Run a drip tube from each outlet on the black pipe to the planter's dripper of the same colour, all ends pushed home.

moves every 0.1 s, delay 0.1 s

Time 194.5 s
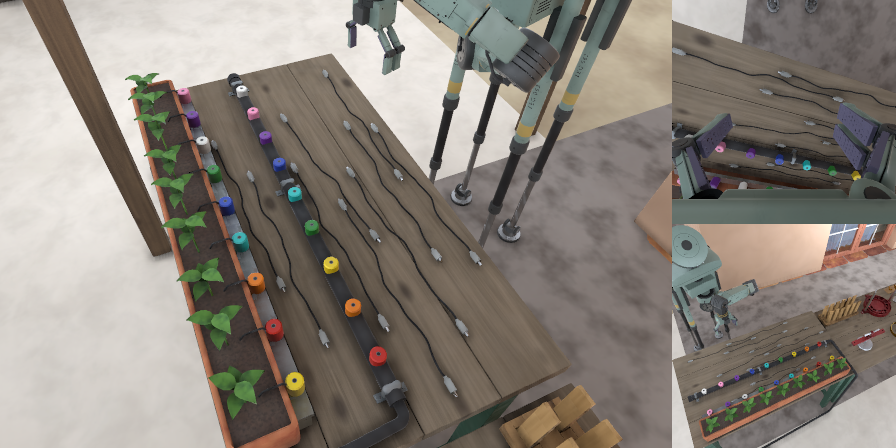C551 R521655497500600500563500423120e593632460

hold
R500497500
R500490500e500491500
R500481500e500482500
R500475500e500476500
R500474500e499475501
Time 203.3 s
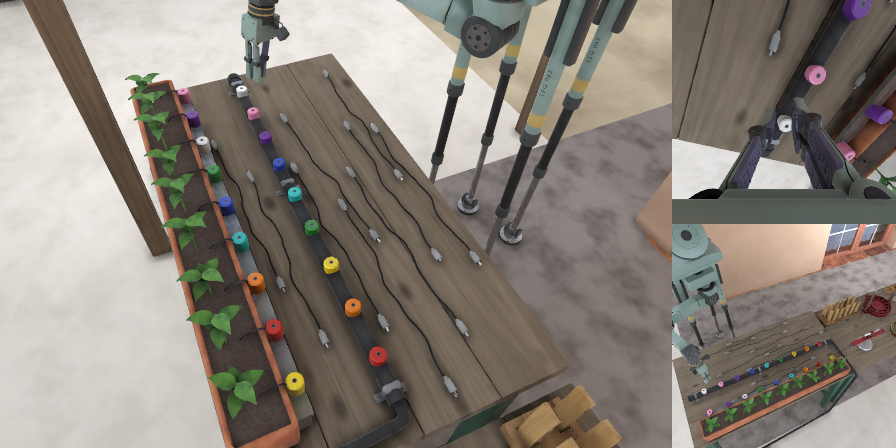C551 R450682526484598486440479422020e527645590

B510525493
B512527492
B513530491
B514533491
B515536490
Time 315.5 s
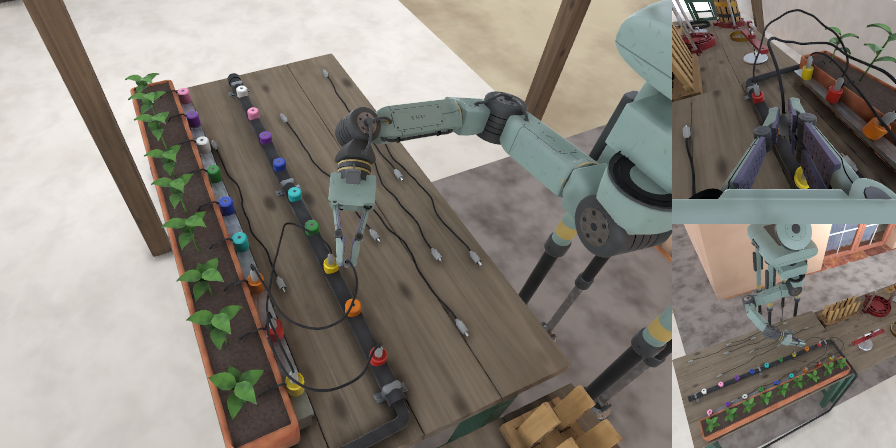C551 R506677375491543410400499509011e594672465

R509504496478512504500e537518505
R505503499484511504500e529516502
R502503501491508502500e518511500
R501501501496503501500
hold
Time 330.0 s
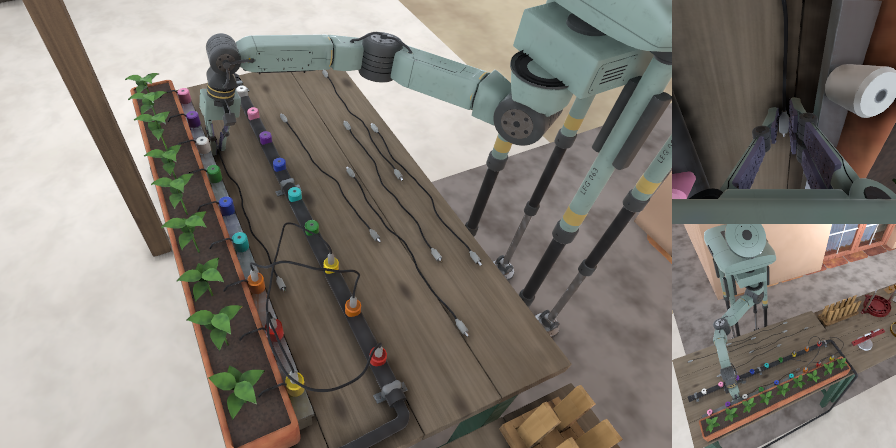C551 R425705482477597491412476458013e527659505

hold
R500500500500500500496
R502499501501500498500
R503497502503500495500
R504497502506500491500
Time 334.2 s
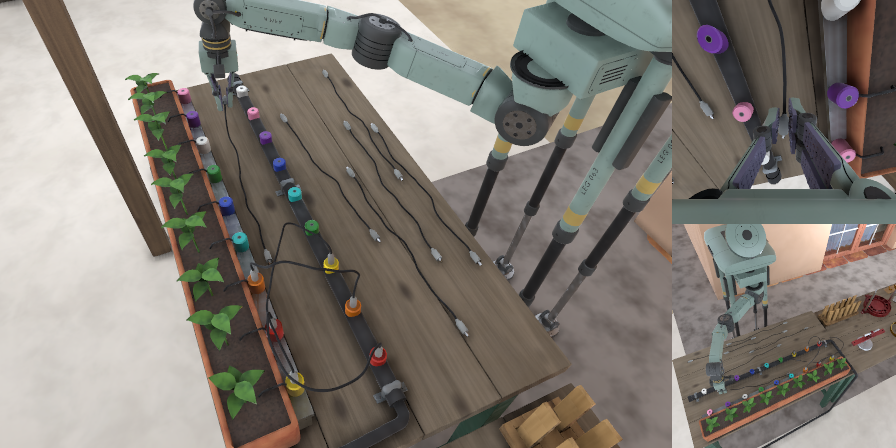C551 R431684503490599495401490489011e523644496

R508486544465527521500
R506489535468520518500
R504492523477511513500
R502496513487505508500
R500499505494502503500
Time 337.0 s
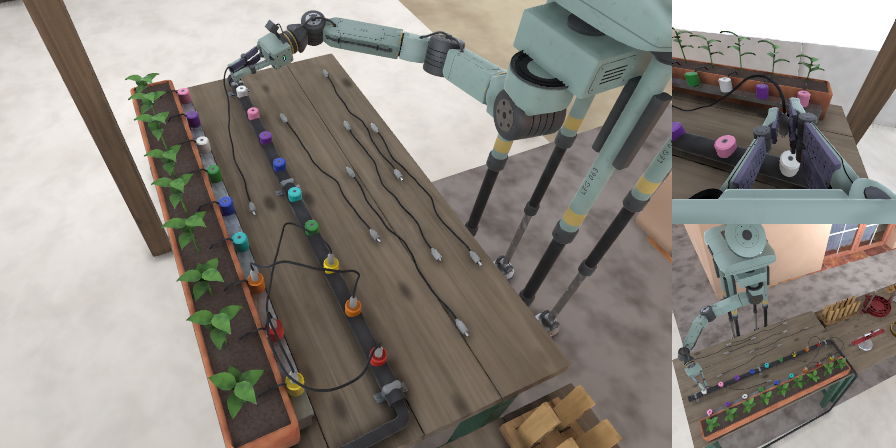C551 R437683527418514444443494582011e572678538

R504505512493508506500e514516500
R502502505
R500500501
hold
hold
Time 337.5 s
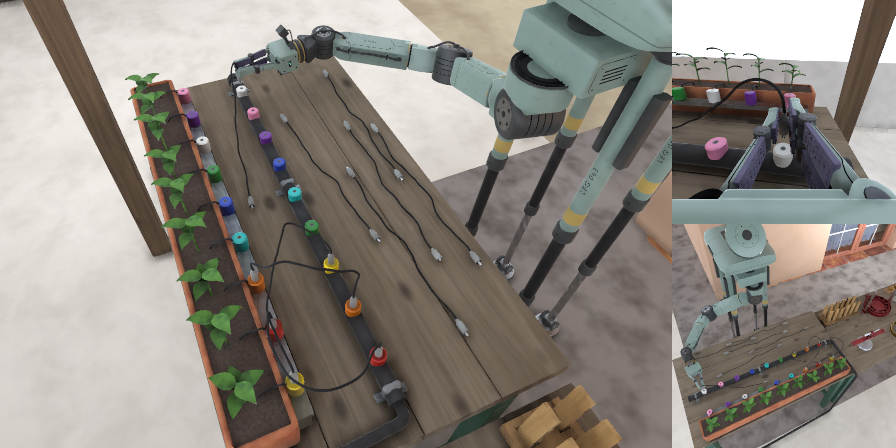C551 R438684532413503451451498587011e579685538

hold
R500500500499500500500
R500501500
R501505499
R501509499
R500511499
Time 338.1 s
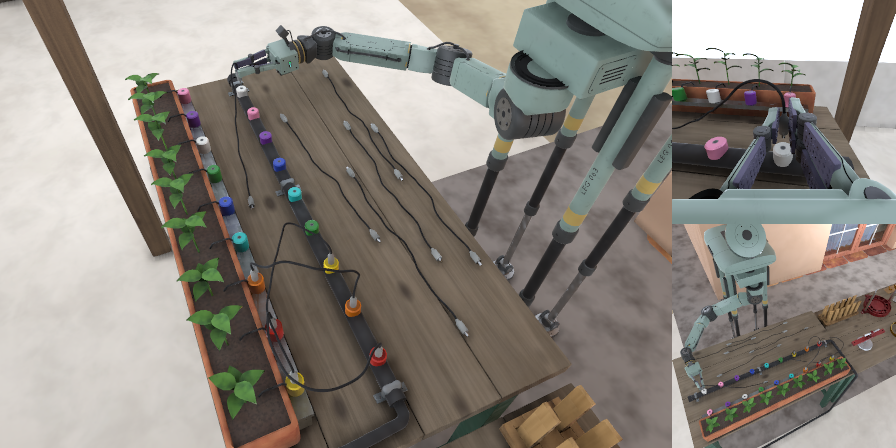C551 R439685532413503451451499587011e579686538

R500510500
R500510500501500499500
R500511500
R500513498501499498500
R499517498501499497500
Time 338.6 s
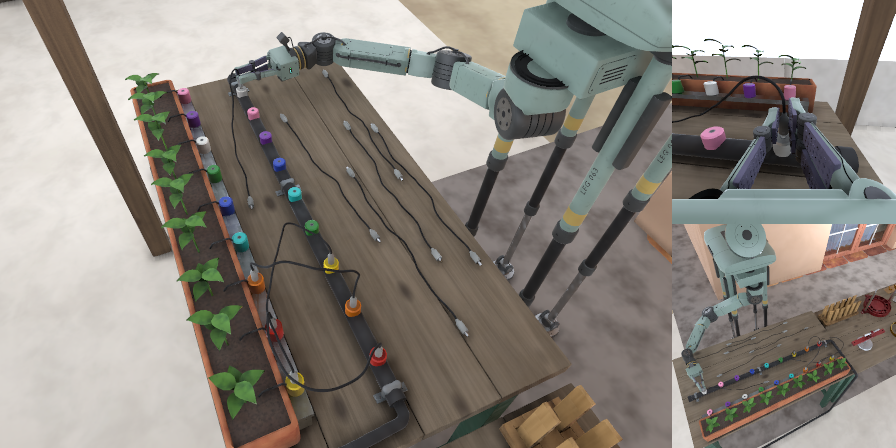C551 R439690532413503451451498587011e579688537

R499521498502499496500
R499524498502500495500
R499523498
R499524498
hold
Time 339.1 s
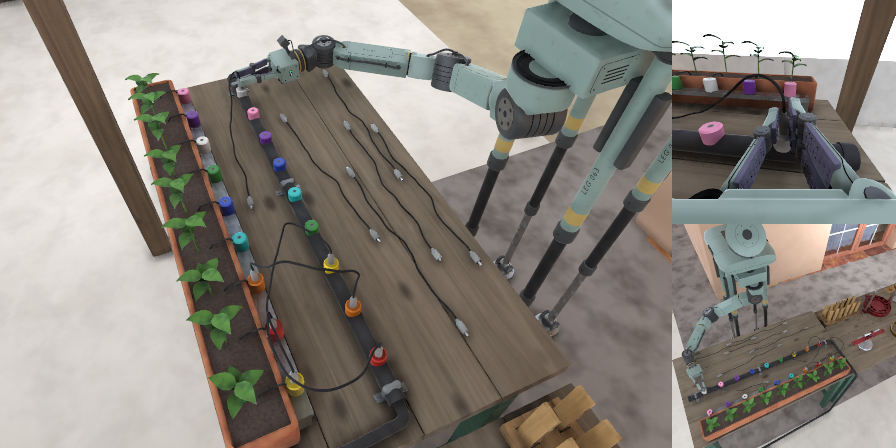C551 R439691532413503452451497587011e579690536

R499525498502499494500
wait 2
R499515499501499496500
R500506499500499498500
R500501499499499499500
R500499499
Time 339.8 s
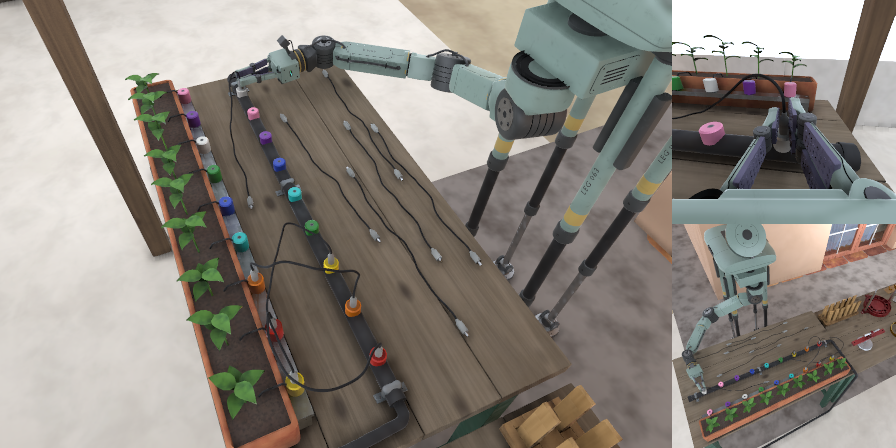C551 R439692532413503451451498587011e579690536

R500498499
hold
hold
R500498499500500500510
R500498499500500500509
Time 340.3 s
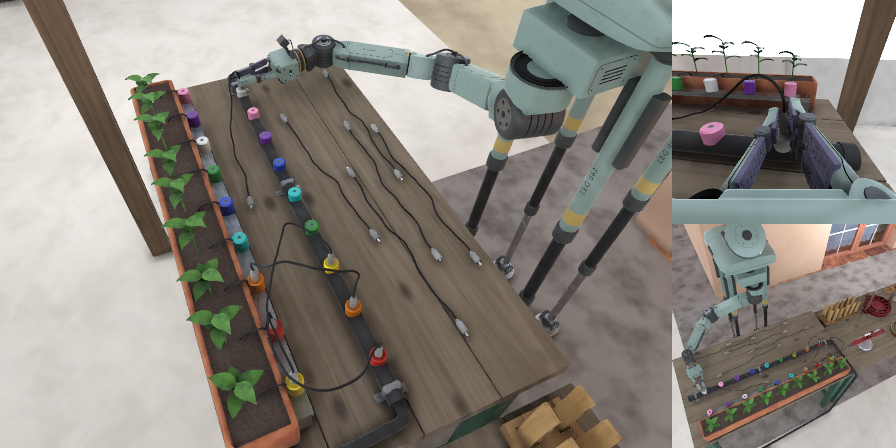C551 R438691532413504451451498587011e579689537

hold
hold
hold
hold
R504500502
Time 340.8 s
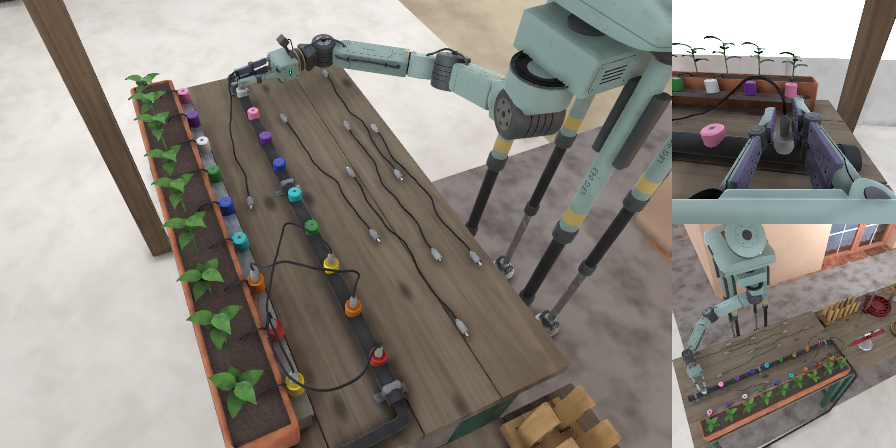C551 R438691531413504451451498587020e579689537

R510501506
R519496512497500499500
R530486518493500496500
R531477518483500490500e528479512
R521474512468501482500e520471512
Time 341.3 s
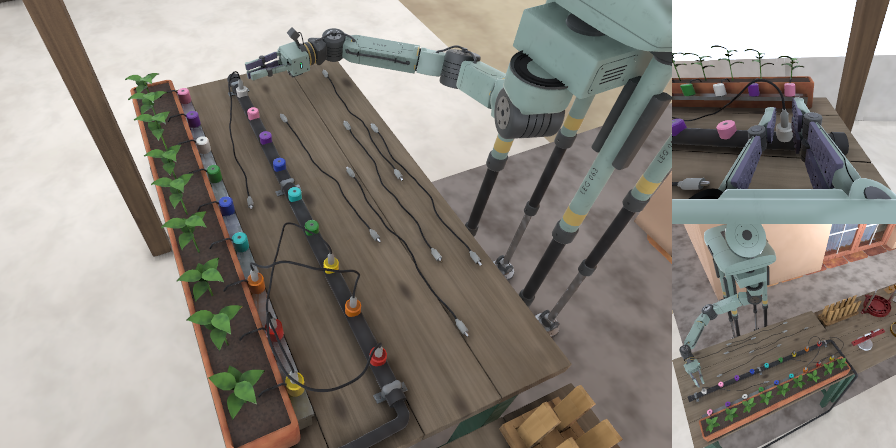C551 R446689536413504451451503587020e585688539

R511473505457501476500e512465511
R505473503453502473500e507464509
R503469503452502473500e506459507
R502465501452502473500
R501460501454502474500
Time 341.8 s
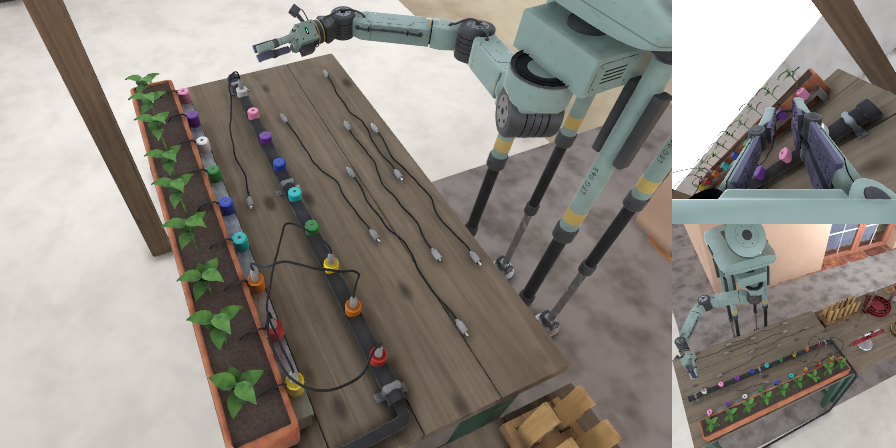C551 R452673540413504451473580554020e592671544

R501455501458501476500
R500459500468501482500
R500469500479501489500
R500483500489501494500
R500493501
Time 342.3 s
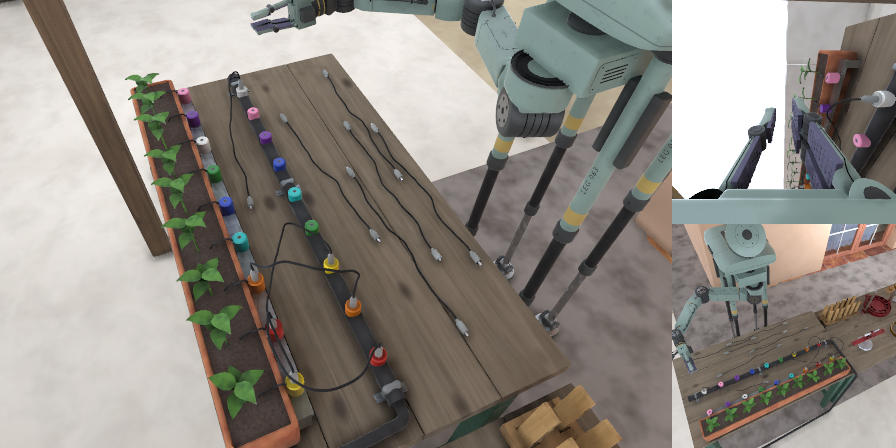C551 R453654540413504451504600500020e593651544

R500498500
hold
hold
R499500499
R498501493500498499500
R495504481499494497500
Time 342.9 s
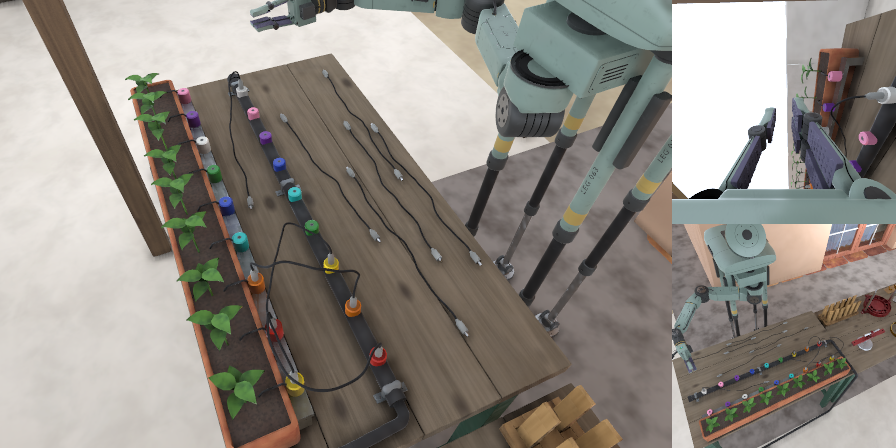C551 R452653539413504451505600499020e593649544

R491507467499491494500e483499498
R489511453499487491500e478499496
R489514442499485487500e471500495
R490518432499482483500e466499492
R492523424501481480500e460497489
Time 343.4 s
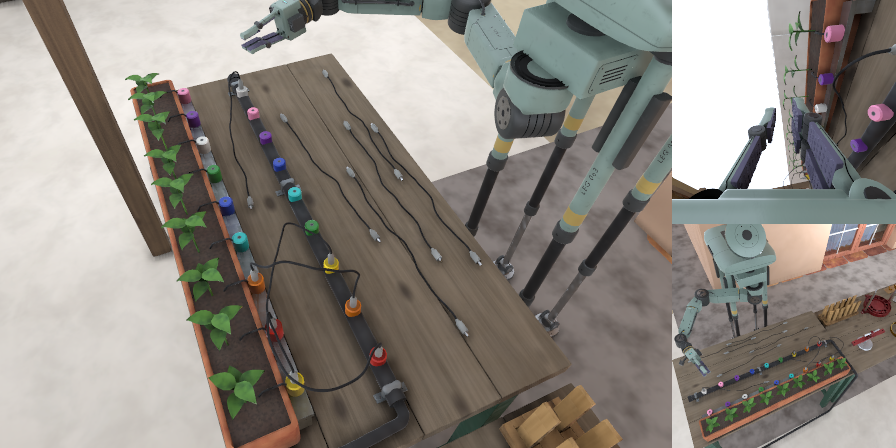C551 R448658518426515434521598499020e584648543

R495529420503481476500e457498486
R500532418506482473500e455499483
R504534421509484471500e452498479
R508537425514486469500e452497474
R510537433518491469500e451495470
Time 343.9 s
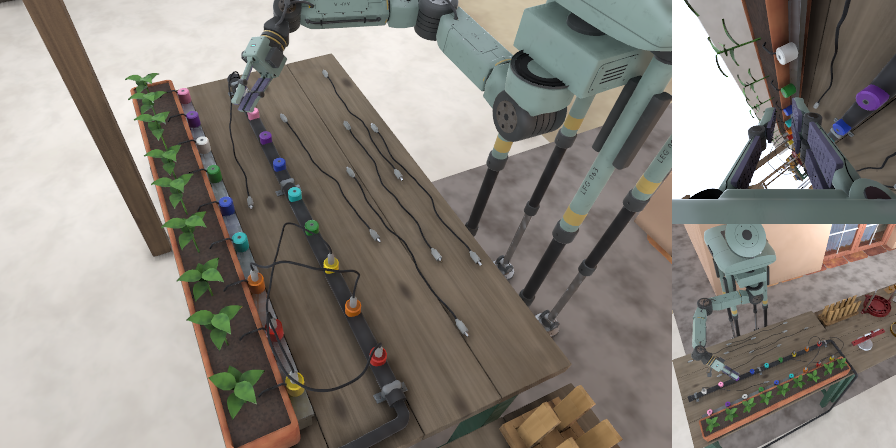C551 R447674477464547420559578520020e562648535

R510536440521495471500e453497467
R509533449524499474500e457497465
R508528457526503477500e460497463
R506523463527507481500e462497461
R503517469526509486500e467499462
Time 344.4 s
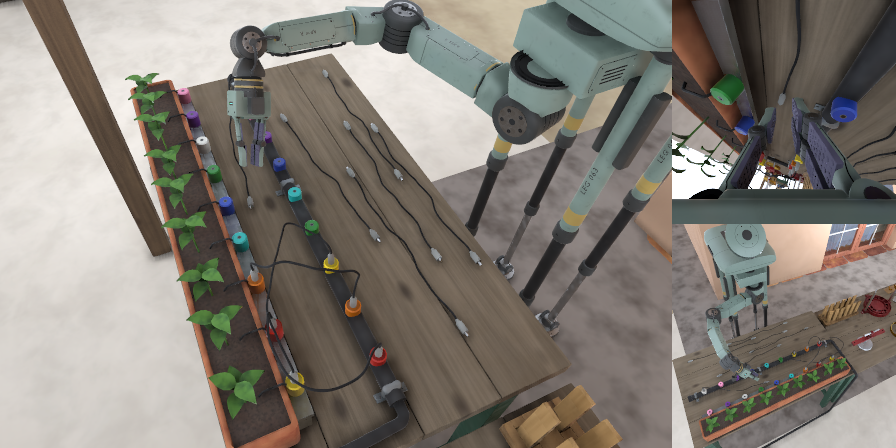C551 R452691450499584446585529544020e539647518

R501512473525511491500e472498464
R499508478523512495500e477498467
R498504481521512498500e482498470
R498501484517511499500e485497473
R498499487513509501500e488497478
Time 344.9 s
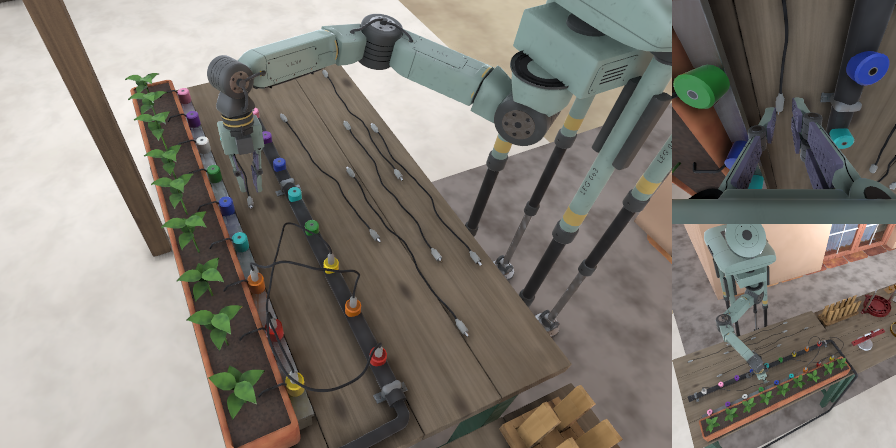C551 R452695437503599483595502532020e525646500

R498498491510507501500e492501484
R499498494506504501500
R500500497503502501500
hold
R500500500
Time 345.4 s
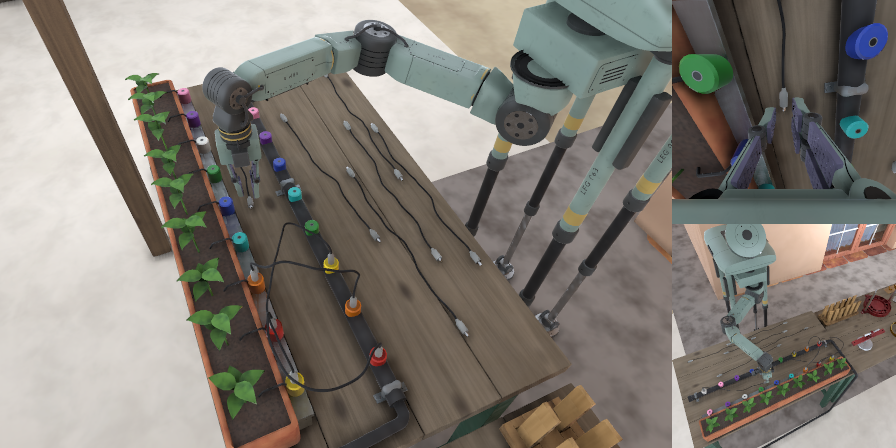C551 R452695434501600496597500524020e521645493

hold
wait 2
R499502503
R499505505
R498511509
R497516511
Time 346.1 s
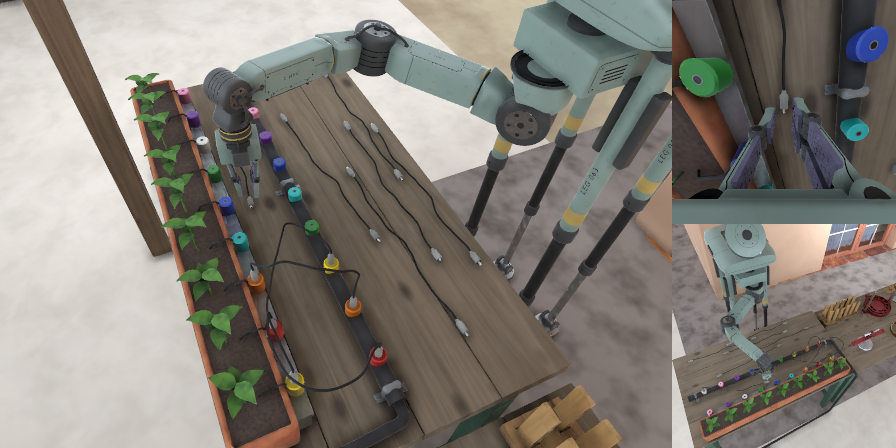C551 R451696435501600496597500524020e521646493

R497521510
R498522506
R500516502
R500509501
R500504500
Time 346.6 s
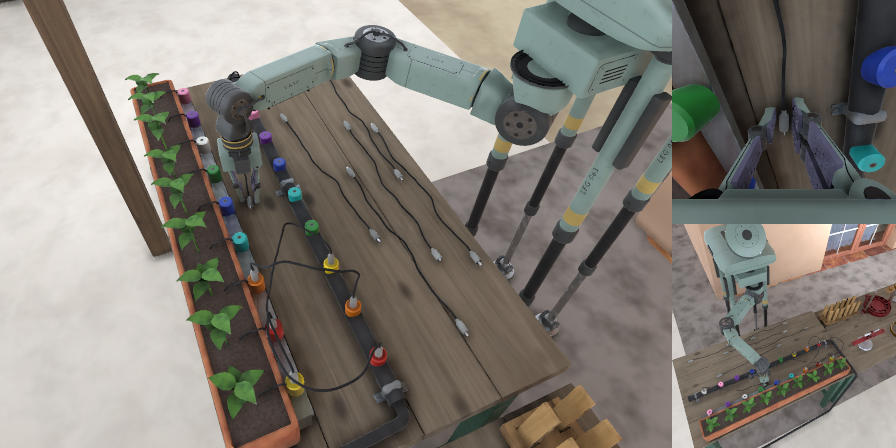C551 R450704439501600496597500524020e522650496

R500503500
hold
hold
R500501500500500499480
hold
hold
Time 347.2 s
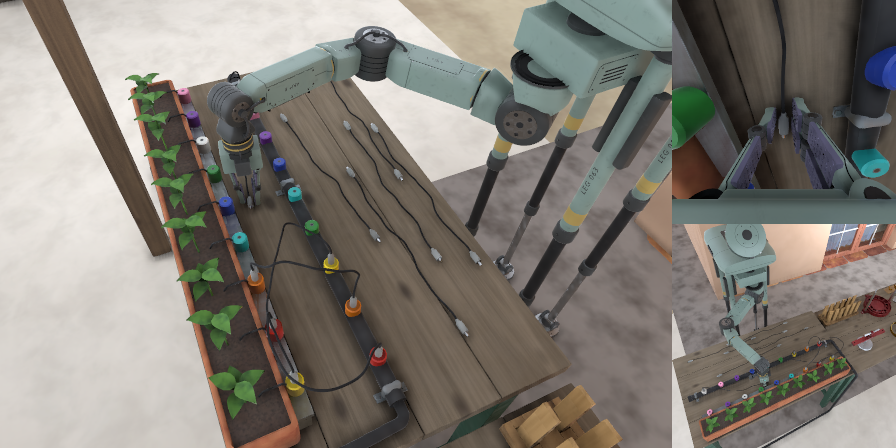C551 R450706439501600496597500524020e522651496

hold
hold
hold
hold
hold
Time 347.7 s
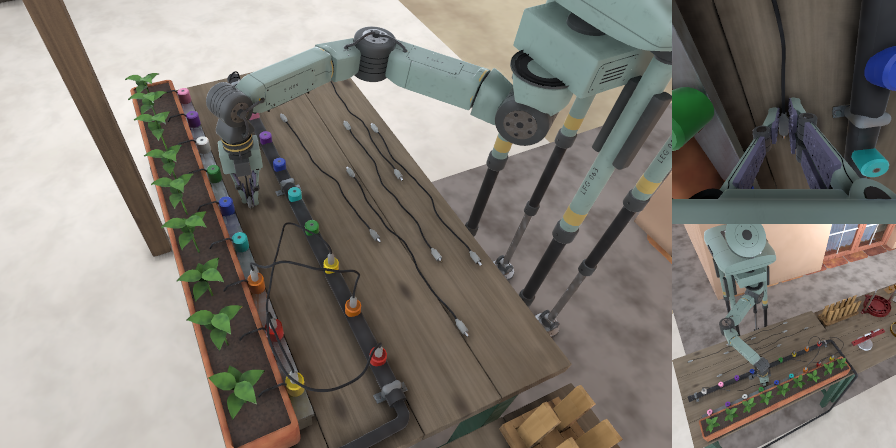C551 R450706439502600496597499524012e521651495

R499496500
R499488501
R498473504
R496457509
R493452513500490501500
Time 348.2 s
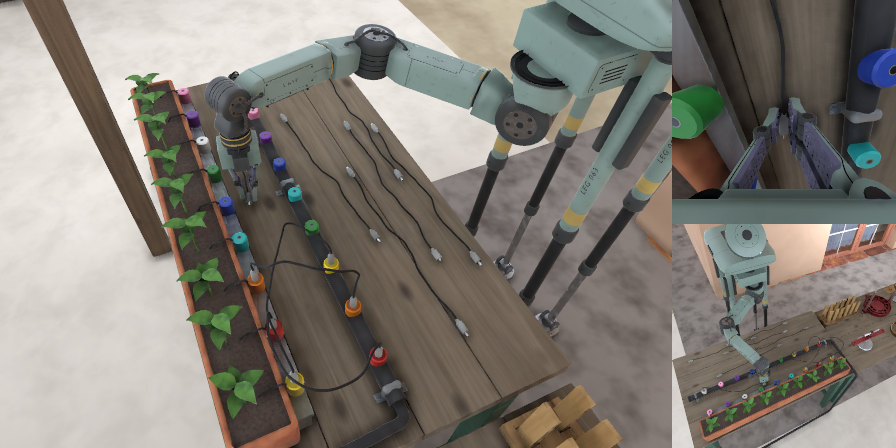C551 R450703439501600496597500524011e522648495

R492459515499472502500
R493474514499457502500
R493484511500449502500
R495490508500446503500
R496493506499445505500
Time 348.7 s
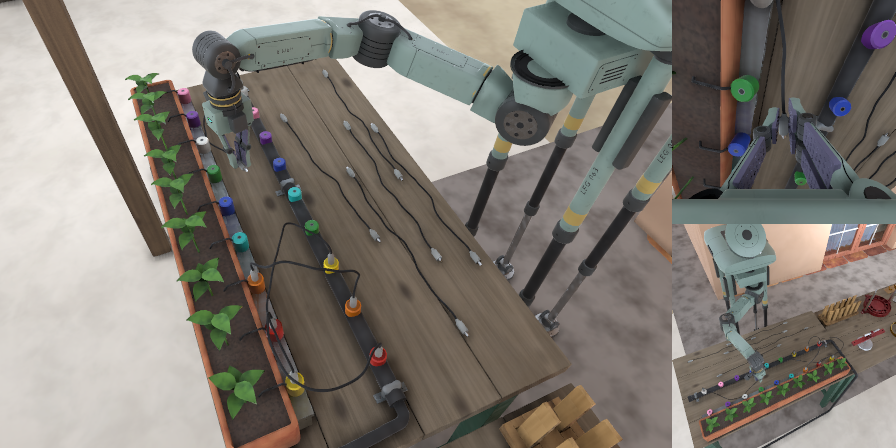C551 R446683446501600495572502569011e522641493

R496494506495448509500
R496496504490450516500
R495496504486453524500e524526546
R495495504483457531500e530541552
R495495503481464536500
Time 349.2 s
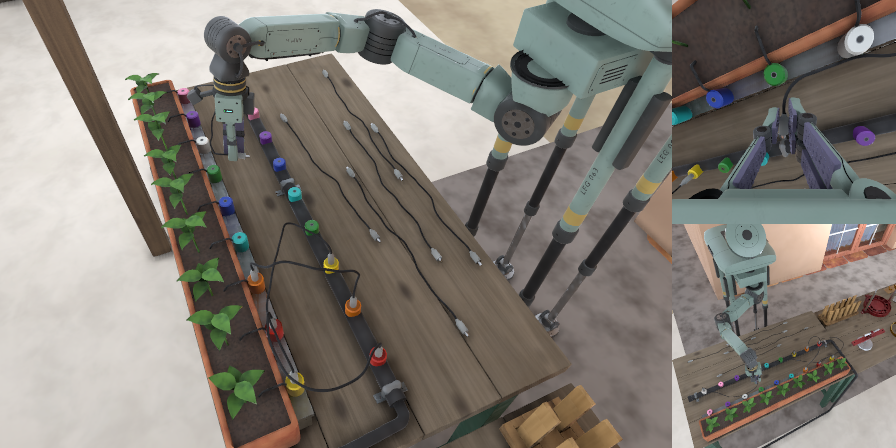C551 R444681448490598484496515599011e527645504

R495495502481468541500
R496495502482474543500
R497494502483480543500
R497495502485487536500
R498497501489493525500
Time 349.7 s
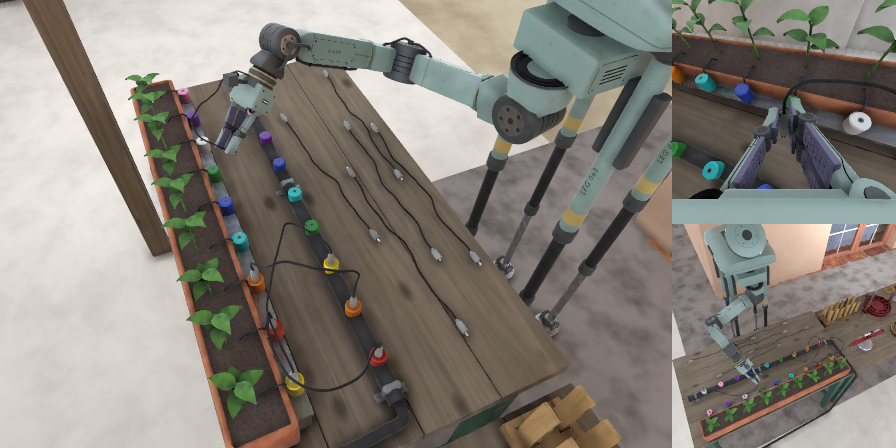C551 R442678450450561439429511569011e547678524

R499499500494497515500
R500500500
hold
hold
hold
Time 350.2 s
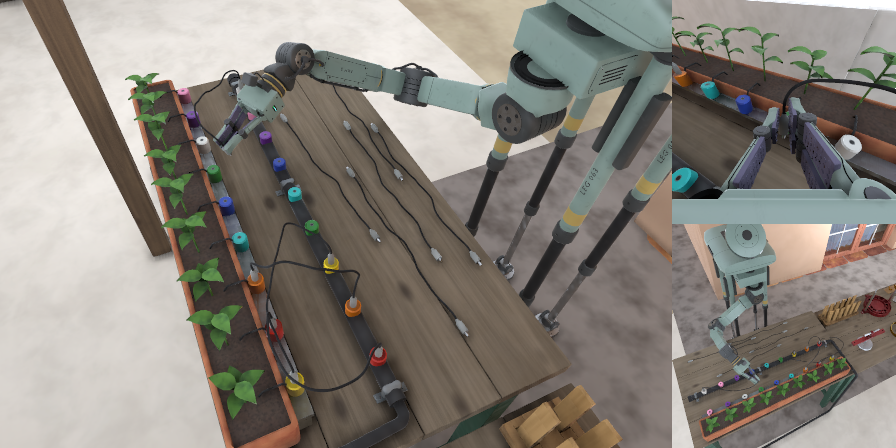C551 R441677450441540430423499564011e553692523

R500500499499499500500
R500500498498498501500
R499500497497496502500e500497501
R497500496495495503500e501492504
R494498498493494505500e501490505
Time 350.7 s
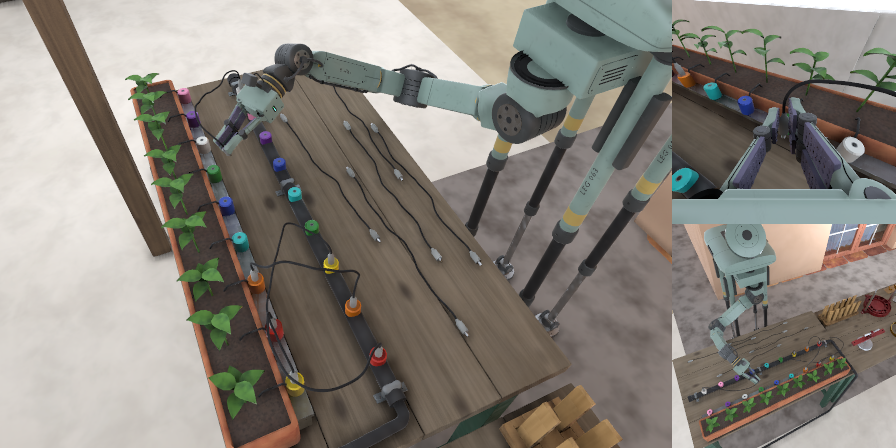C551 R441677449443538427421499562011e553692523

R492498501491495506500e501491505
R488496507490497507500e502490506
R483496515490501508500e503489507
R479497523490504508500e503490506
R476499529491507507500e504489506
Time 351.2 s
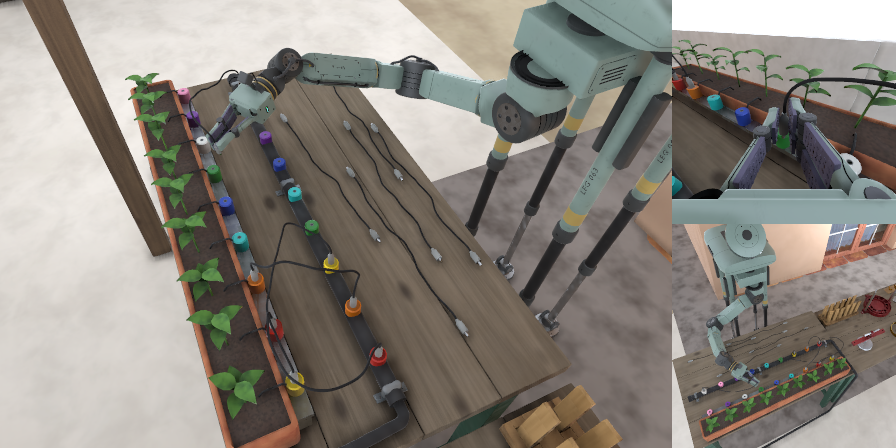C551 R436675451444520419418499557011e554687526

R477500532493509506500e503491505
R480501531495510505500e505491506
R484502527496509504500e503493505
R489502519498506502500e502495503
R494502509499503501500e501498501
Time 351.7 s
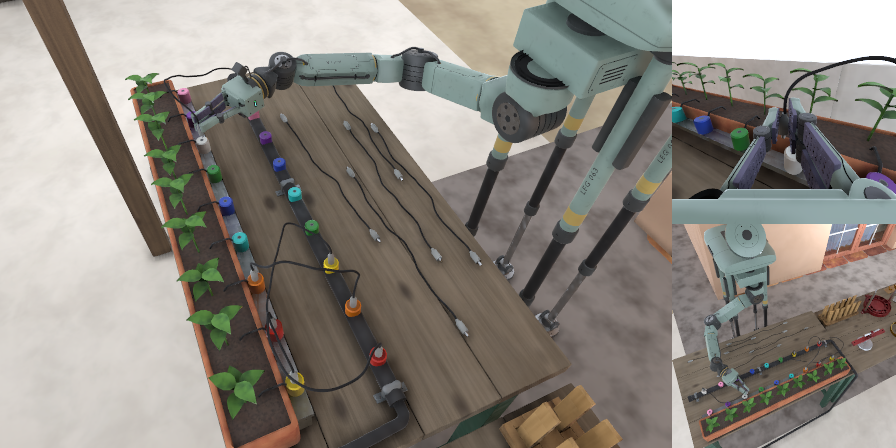C551 R425675467432504427427498568011e555682529

Re501499500
R500500500500501500500
hold
hold
R500502499
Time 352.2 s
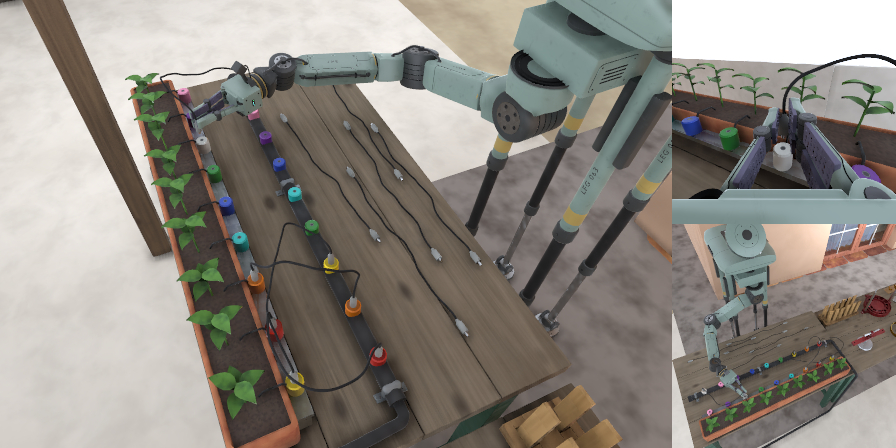C551 R424676469430503429429498570011e556681529

R500507500
R501510500
R501511500
R500510500
R499510500501500499500
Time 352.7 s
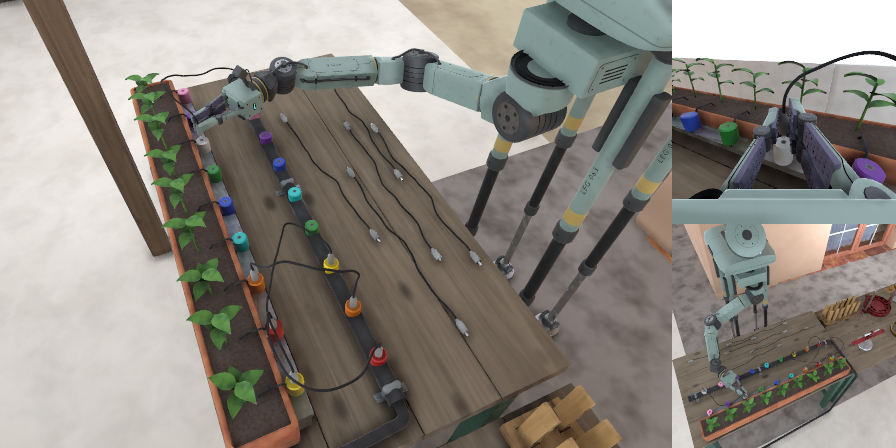C551 R424679469430503429429499570011e556684528

R499511499
R500514499502500498500
R500518499
R499522499503499497500
R499522499503499496500
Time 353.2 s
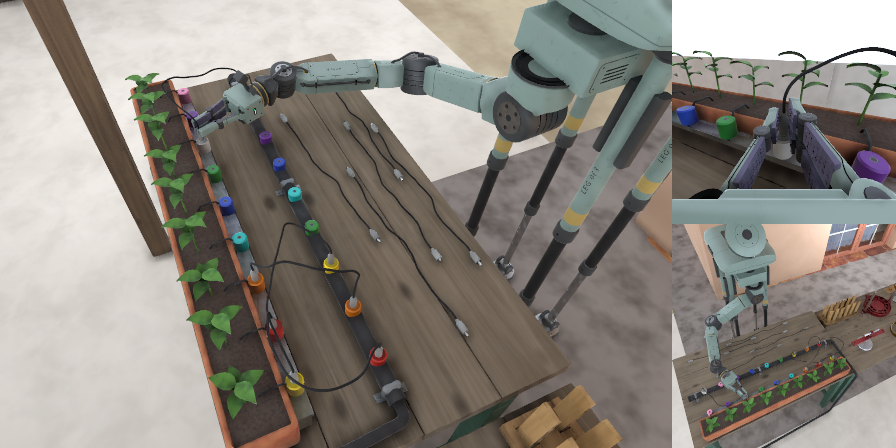C551 R424682469429504429429498571011e556686528

R499523499
hold
hold
R500514499502500497500
R500505500500500499500
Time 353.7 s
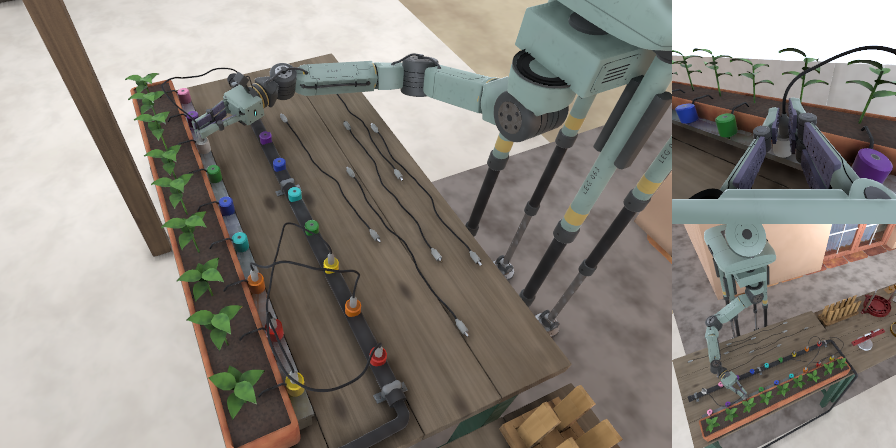C551 R424683469430503429429498570011e555687527

R500501500
R500498500
hold
hold
R501498500499500500510
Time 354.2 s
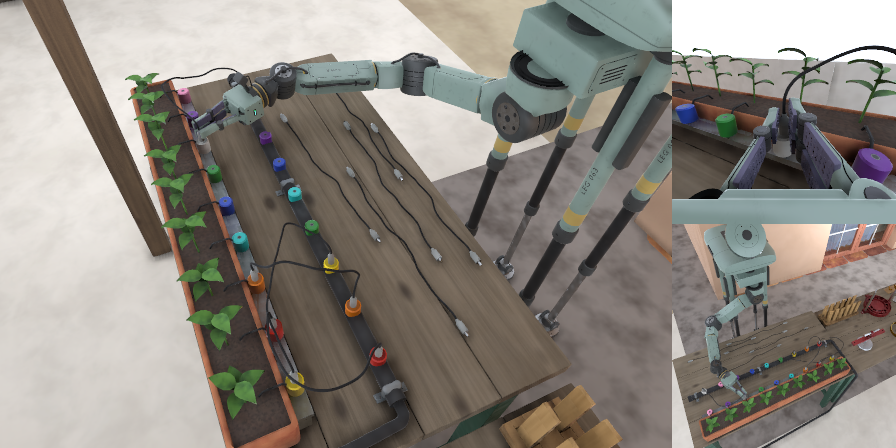C551 R424683469430504429429498570011e556686528

R501498500499500501509
hold
R500500500
R500500501
R505500505501500499500
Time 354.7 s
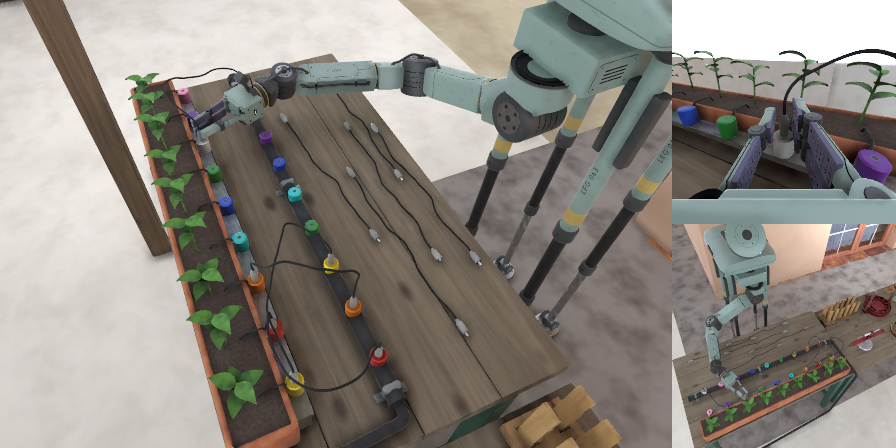C551 R424682469430503429429498570021e556686528

R511499512502500499500
R521490521505500499500
R527480528511499499500
R524464523528496502500e516444521
R514454514543493504500e500425511
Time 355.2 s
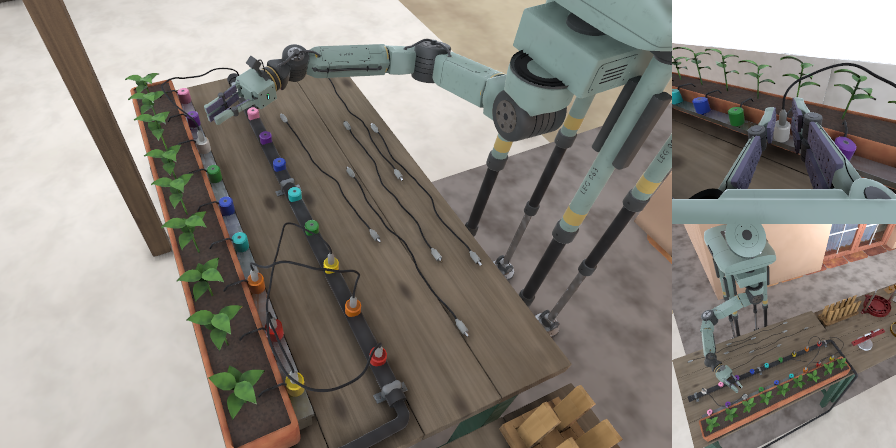C551 R433677478430512430429491570021e564680534

R506445506544491504500
R502447503535492503500
R501460501521494502500
R500474500511496501500
R500489501
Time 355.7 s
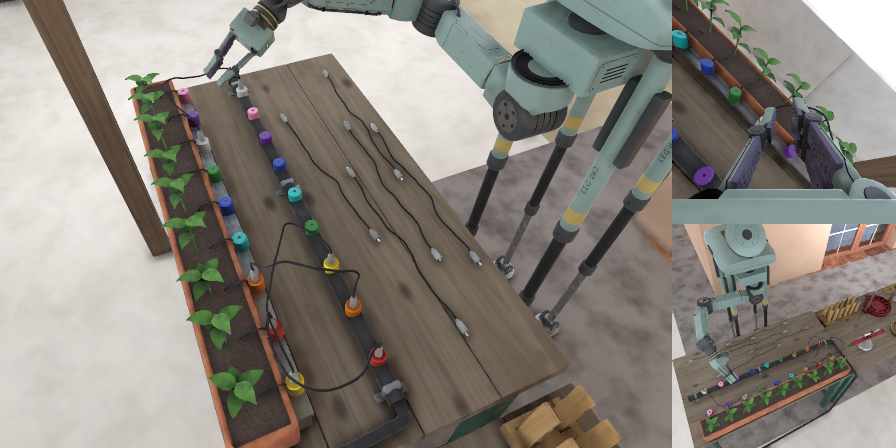C551 R436653481437548439423452543021e561646535

hold
hold
hold
R501502498
R507506491502497498500
R518516478506493495500
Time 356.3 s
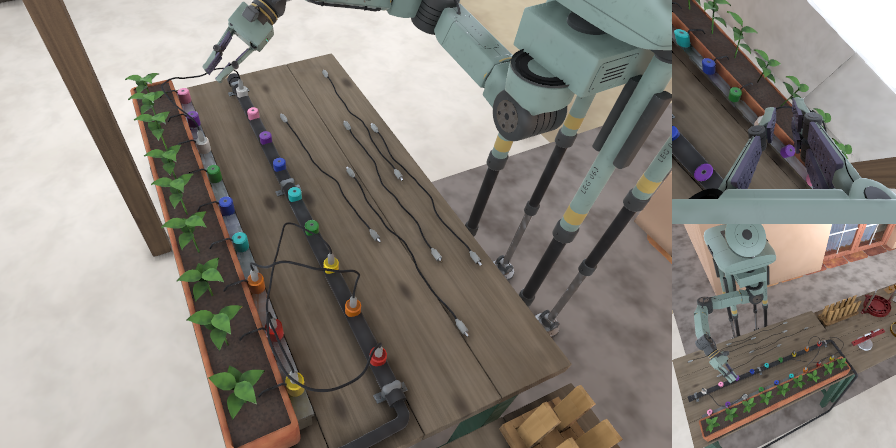C551 R436651481437548439423451541021e561643534

R532526464511488491500e499496498
R547537456516484488500e500499499
R561545454520482485500e500497499
R571548460524481484500e500495499
R580551468527480484500e498496498
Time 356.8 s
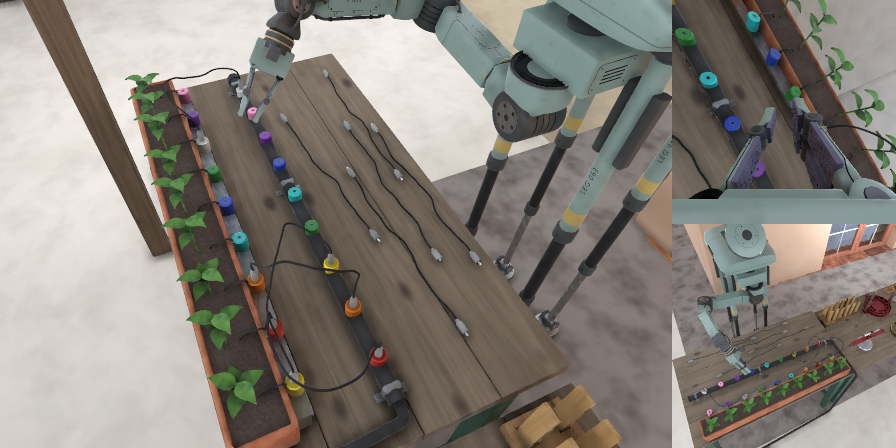C551 R458668461463573443408461509021e561642533

R582549480530480485500e498496498
R580545493531482487500e499494498
R571535504530484490500e498495498
R560527511527487492500e498496498
R547519513523490495500e498496498
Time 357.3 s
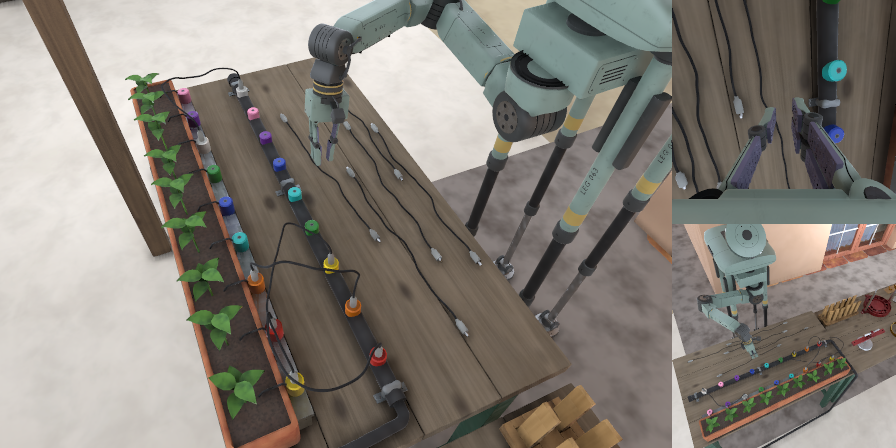C551 R497690456494598482406488467021e561640533

R534512512518493497500e498497498
R521506509512495498500e498498499
R509502504
hold
hold
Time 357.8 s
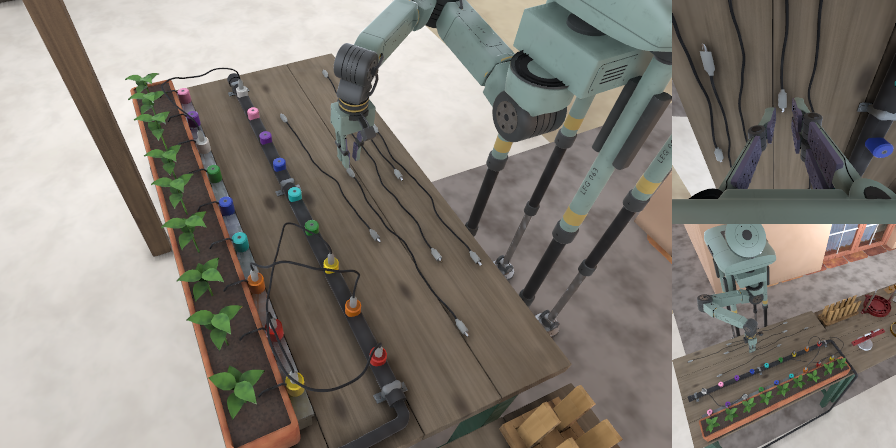C551 R509695460498600504410500457021e561638533

R501503498
R503506496
R505511493500499500500
R506516491
R505520492
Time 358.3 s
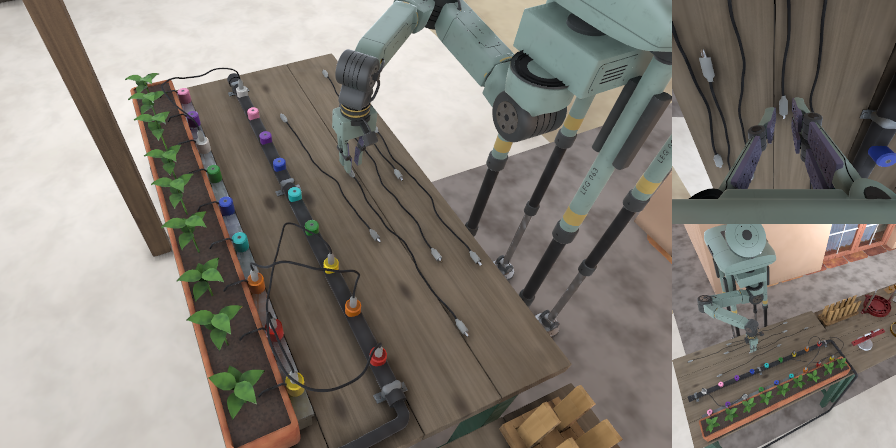C551 R511698458498600504410500456021e560639532

R503521496
R501516499
R500509500
R500504500
R500502500
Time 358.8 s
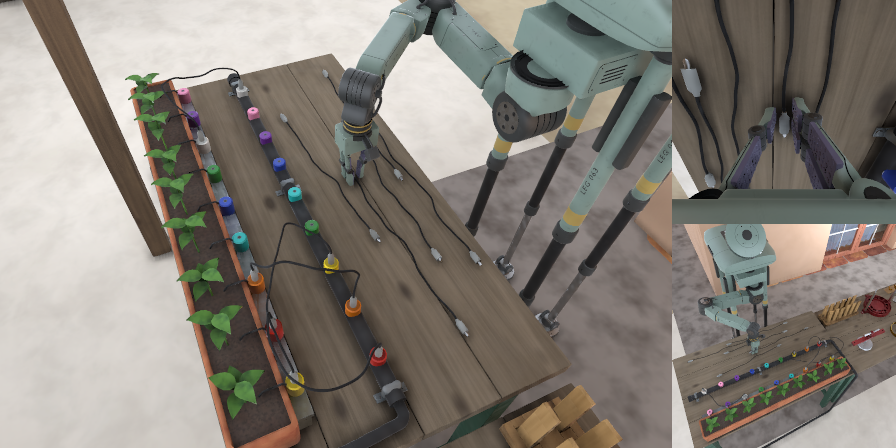C551 R512706456498600504410500456020e558643532

hold
R500501500
hold
hold
R500501500501500499480
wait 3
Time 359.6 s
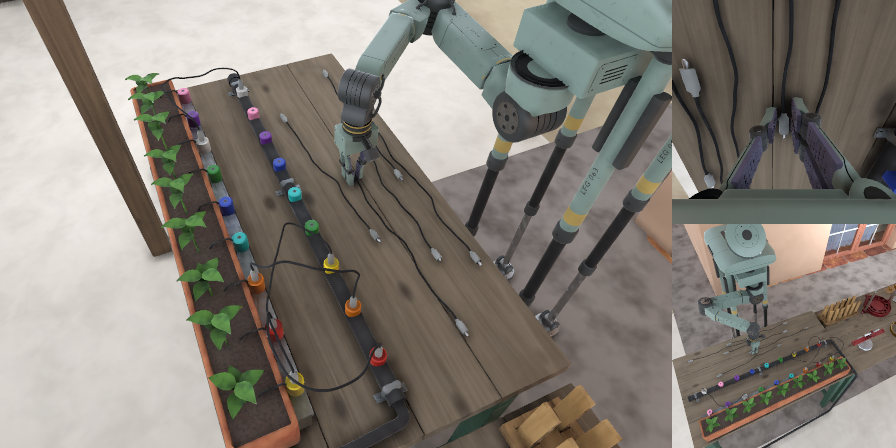C551 R511706456499600504410501456015e558643532

hold
hold
hold
hold
R500496500
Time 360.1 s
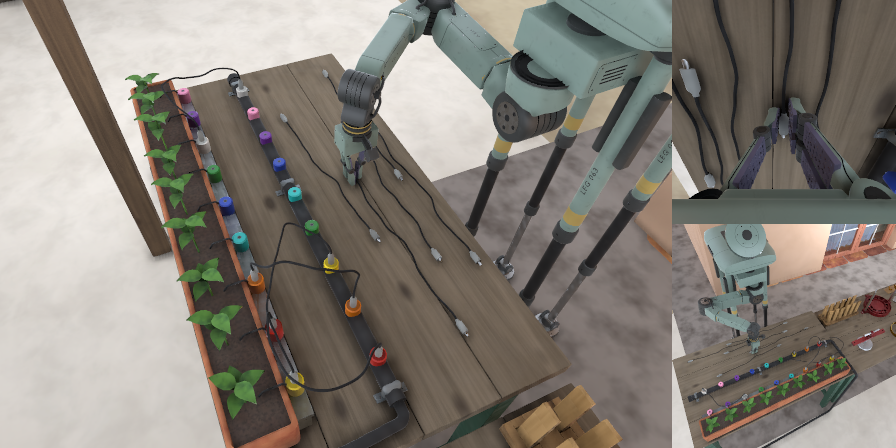C551 R512706456499600504410501456011e558643532

R500488499
R497473498499501501500
R493455495499503501500
R487448492491511502500
R481453488476521504500
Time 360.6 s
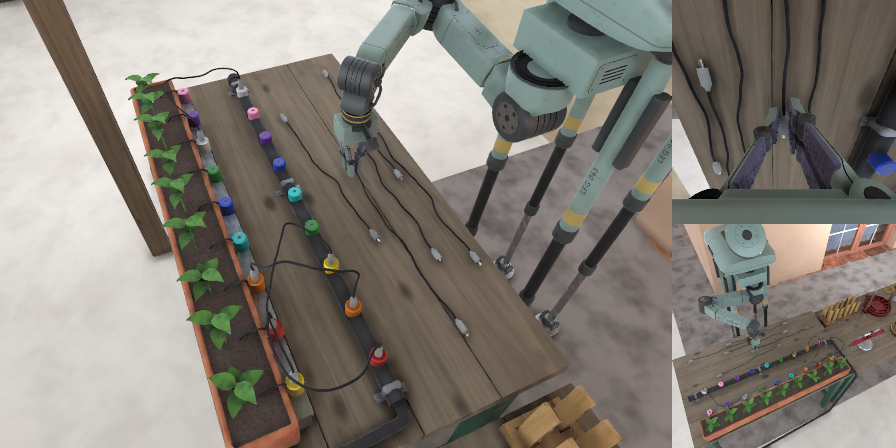C551 R510696456498600503409500458011e558638531

R478465488463526506500
R480476490457523505500
R485485492461516504500
R490491495472510503500
R494495497483505502500
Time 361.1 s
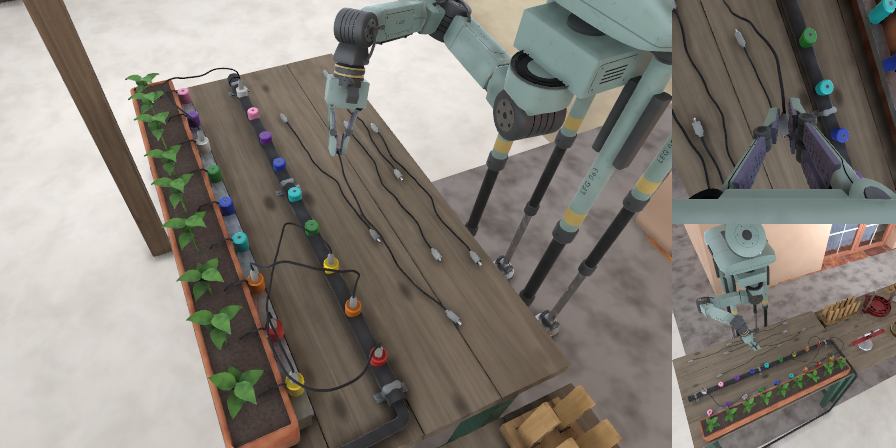C551 R501679450484587452402481498011e571655540

R498498498493502501500
hold
hold
hold
hold
R500501497498499500500
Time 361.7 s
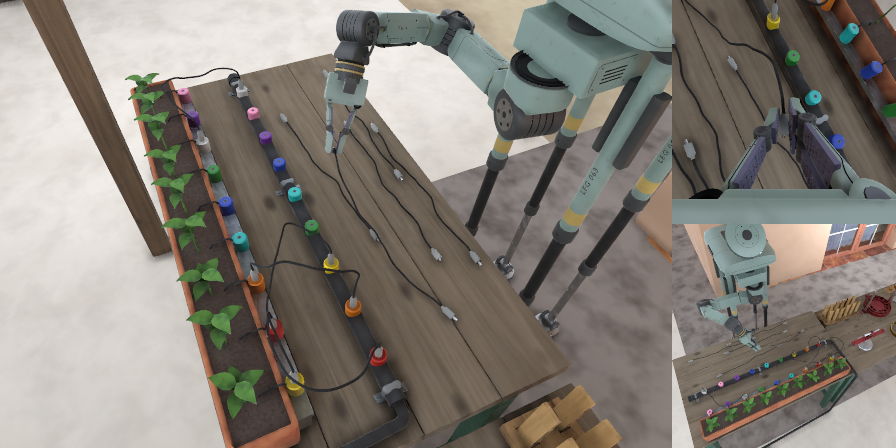C551 R500678449480578441402480506011e575664541

R501503489493496499500e499502499
R501504478486493498500e499501499
R498503471479493497500e499502499
R493500470473495496500e501507500
R485498474469500495500e502511500
